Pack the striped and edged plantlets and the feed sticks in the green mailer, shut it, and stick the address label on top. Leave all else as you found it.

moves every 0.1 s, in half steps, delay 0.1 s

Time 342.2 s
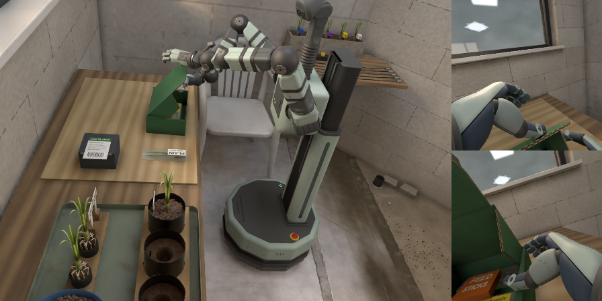C538 R468702609455530416411481541061t517502604i517576605m503576605r490576602e538647681 L470660593473566570594534503055t512494604i517427605m504426605r490426602e563617523

Rt493501500 Lt501503500
Rt492502500
hold
Rt491503500 L502500498
Rt491503500
Rt491503500 L500500498
Rt490503500
hold
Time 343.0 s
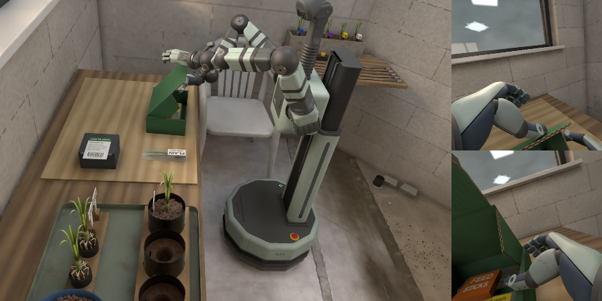C538 R468702609456530416410481540061t515502605i517576605m503576605r490576602e538647681 L469660593473566570594534503056t513495605i517427605m504426605r490426602e563617523

Rt490504499
Rt490504499 L504502497
Rt490504499 L510508499
L518516500
Rt490504499 L526524501
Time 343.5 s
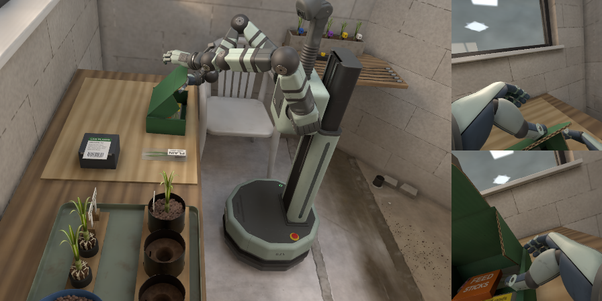C538 R468702609456530416410481541060t514503605i517576605m503576605r490576602e538647681 L471662593473566570594534503056t513495605i517427605m504426605r490426602e563617523

Rt490504499 L528530500t499503500
Rt489503499 L528536500
L524542501
L516546502
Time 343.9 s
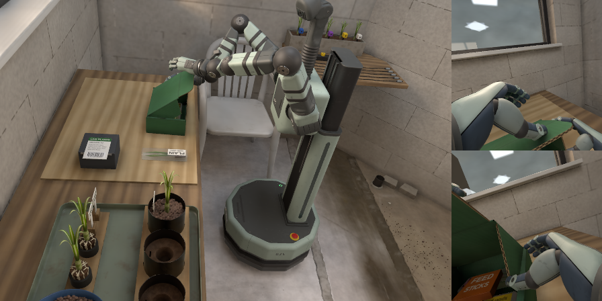C538 R468702609456530416410481541060t513503604i517576605m503576605r490576602e538647681 L477669593473566570594534503057t513496605i517427605m504426605r490426602e564617522

L506548501t498502499
L494552501
L482552500t493504499
Rt492503499 L470548500t492503500
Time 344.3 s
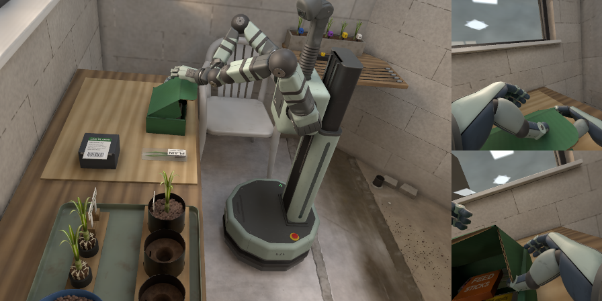C538 R468702609455530416411481541060t511503604i517576605m503576605r490576602e538647681 L478677593474566570594534503057t518496604i517427605m504426605r490426602e561619521

L464538499t491500500
L464528499t490498500
L473518497t489496500
Rt492502499 L486510498t489494500
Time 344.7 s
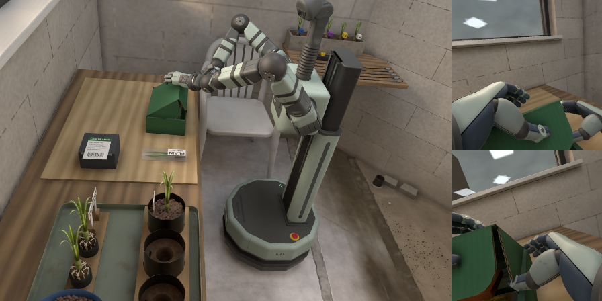C538 R468702609455530416411481541059t512504604i517576605m503576605r490576602e538647681 L471684593474566570594534503061t516501604i517427605m504426605r490426602e553624523

Lt489493500
Rt493501500 L494506497t490492500
Lt490491500
Lt491491499
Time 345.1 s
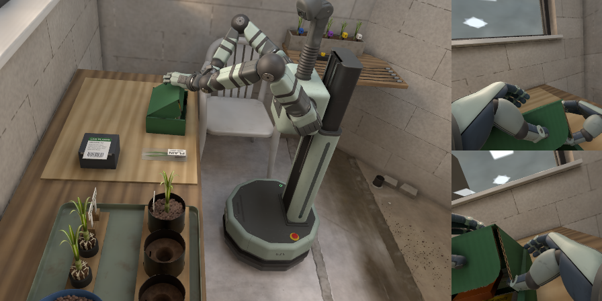C538 R468702609455530416411481541059t512504605i517576605m503576605r490576602e538647680 L471684593474566570594534503060t513499604i517427605m504426605r490426602e553624523

Lt491491499
Lt492491499
Rt493501499
Lt493492499
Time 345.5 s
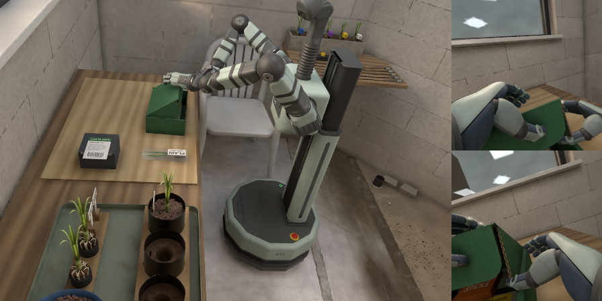C538 R468702609455530416411481541060t512503605i517576605m503576605r490576602e538647681 L471685593474566570594534503057t511496604i517427605m504426605r490426602e553625523

hold
Lt494492500
Lt494493500
hold
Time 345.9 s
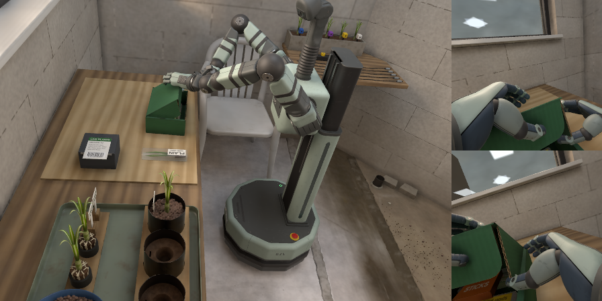C538 R468702609455530416411481541059t513504605i517576605m503576605r490576602e538647680 L471685593474566570594534503055t511494604i517427605m504426605r490426602e552625523

hold
Lt495494500
Rt492500499 Lt499499500i500504500m500503500r500504500
Lt501500500i500507500m500507500r500507500
Lt501501500m500510500r500510500
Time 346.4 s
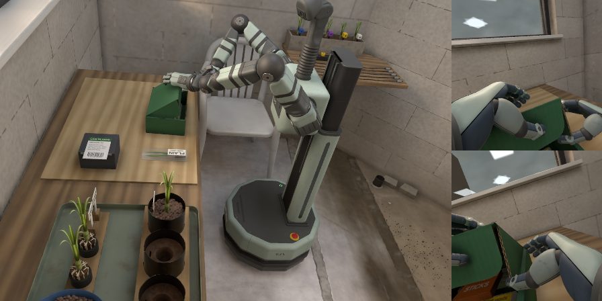C538 R468702609455530416411481541060t513503605i517576605m503576605r490576602e538647680 L470685593474566570594534503053t513496605i517430605m504429605r490429602e552625523

Li500505500m500505500r500505500
Lt498499500i500505500m500505500r500504500
Lt498492500i500503500m500500499r500503500
Lt498482499i500506499m500502499
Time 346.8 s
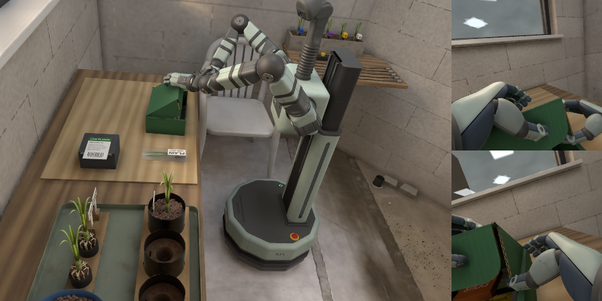C538 R468702609455530416411481541060t513503604i517576605m503576605r490576602e538647681 L470685593474566570594534503049t515498604i517436605m504436605r490436602e552625523

Lt499472497i500510498m500504498
Lt499472497i500510498m500505499
Rt492500499 Lt499474494i500512497m500509498r500504499
Lt499482495i500509498m500510499r500504499
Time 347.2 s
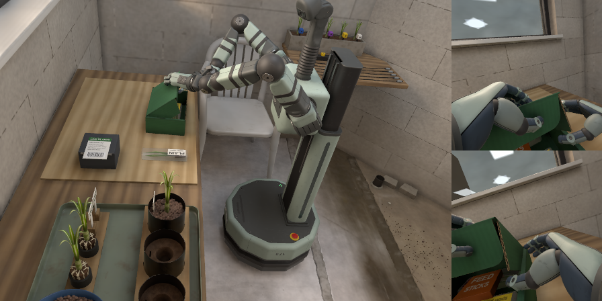C538 R468702609455530416411481541060t513503604i517576605m503576605r490576602e538647681 L470685593473566570594534503027t516481604i517445604m504439604r490435602e553624523

Lt499490498i500506500m500508500r500502500
Rt492500499 L502504498t499497500i500502501m500506501
Lt500501500i500499501m500504500
L502504500t500501500i500498500m500503500
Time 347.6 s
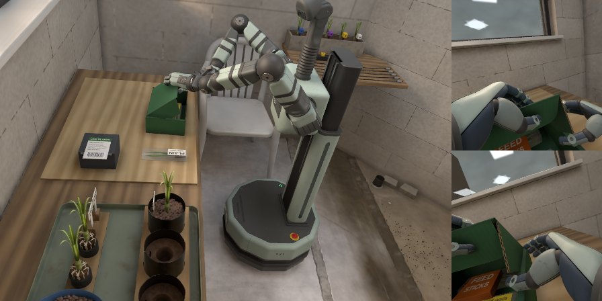C538 R468702609455530416411481541060t513503604i517576605m503576605r490576602e538647681 L470684593473566570594535503022t514480604i517448604m504442605r490437602e553624523

L502504500t500500499i500497500
R499504504 Lt500499500i500497501m499502500
R499500510 L500504500t499499500
R501492522 Lt499499500
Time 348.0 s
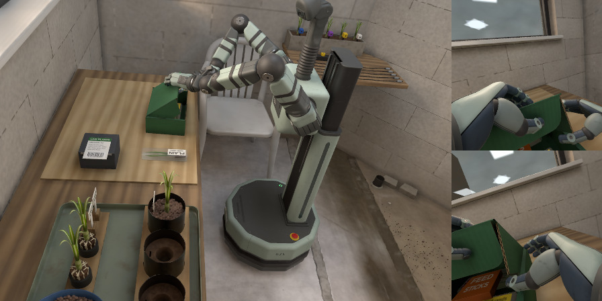C538 R468702609455530416411481541060t512503604i517576605m503576605r490576602e538647681 L471685593473566570594535503031t515486604i517444605m504441606r490437602e553624523

R499486540 L500504500t498498500i500499500
R499478557 L502504500t498498500
R500470564t495502500 L502506500500500502500m500502499
R501464554t501501500 L506512499499500506500
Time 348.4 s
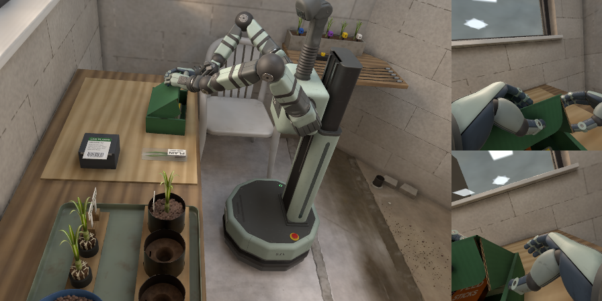C538 R467697620455530416411480541060t506503604i517576605m503576605r490576602e546644689 L471685593473566570593535503034t515488605i518443605m503441606r490437602e553624523

R501466540t506500501 L514522498500498514500
R501474524t506500501 L516532500501500520500t498497500
R501488510 L518538500499500524500
Rt502500500 L514536498499500520500r499500500
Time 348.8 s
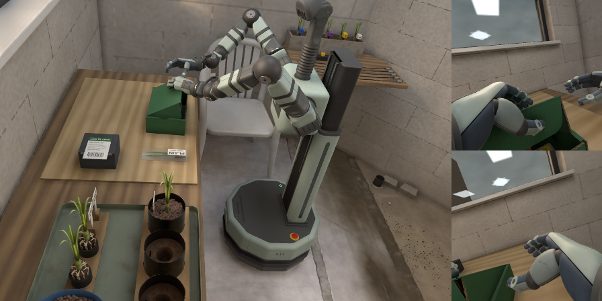C538 R467692626455530416411480541060t511503605i517576605m503576605r490576602e551642692 L474690593465562570589546503035t514489605i518443605m503440605r490436602e551626522

L508524497500500512500
L504514497501500506500
hold
hold
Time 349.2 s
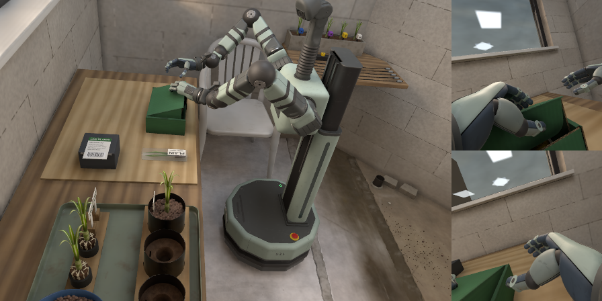C538 R467692627455530416411480541060t512503604i517576605m503576605r490576602e552642692 L475693593459559570584554503037t514491605i518443605m503440605r490435602e547630522

Lr500501500
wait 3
R500498498
hold
hold
R502500498
hold
Lt499496500m500502500r499500500
L498504498500500498500t500499500m500501500r499500500
L500502498499500494500t500501500m500499500r500499500
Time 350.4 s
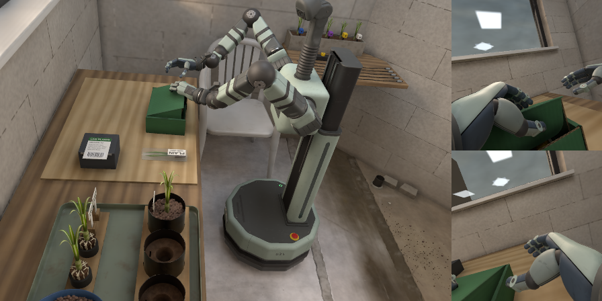C538 R467692626455530416411480541060t512503604i517576605m503576605r490576602e552642692 L475693593459559570584554503037t514491605i518443605m504439605r490435602e546631522

L500500498499500490500i500499500
L500498498500500486500t500499500i500498500m500499500r500499500
L500496498500500484500t500499500i500498500m500499500
L502496498500500484500t499500500i500496500m500497500r500498500
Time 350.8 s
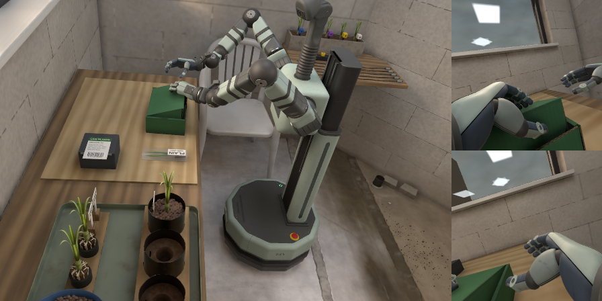C538 R467692626455530416411480541060t512503604i517576605m503576605r490576602e552642692 L476693593464562570588547503043t514496605i518442605m504437606r490432602e549628522

L502494500502500484500t499502500i500491500m500491500r500494500
L502494500502500484500t499504499i500486500m500487499r499491500
L504496499500500486500m500491499r499491500
L506498497500500486500t499501500m500497500r500496500e505496495
